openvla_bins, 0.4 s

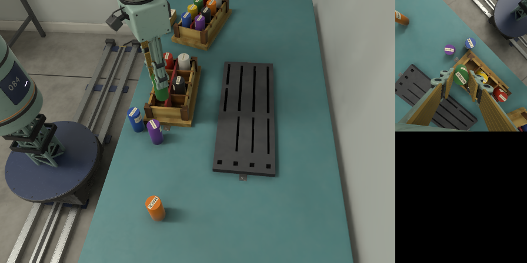R -111 -156 836, 6 59 81, -47 -70 54, 37. Camera 775, -5 -57 -82

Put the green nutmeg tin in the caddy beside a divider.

123 63 165 126 115 110 46
